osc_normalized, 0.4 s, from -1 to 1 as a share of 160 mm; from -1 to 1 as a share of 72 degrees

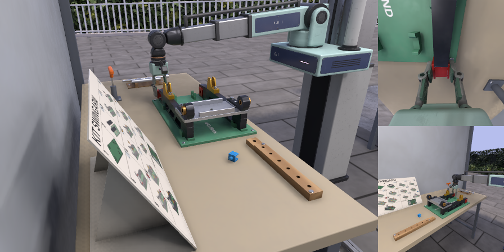R 754 -54 844, 1 0 -100, 100 6 1, 33. Base. Camera 1015 1127 1237, -28 -86 -43, -95 33 -3

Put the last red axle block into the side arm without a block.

[0.006, 0.031, 0.004, 0.001, -0.002, -0.045, 1.00, 0.000, 0.000, 0.000]
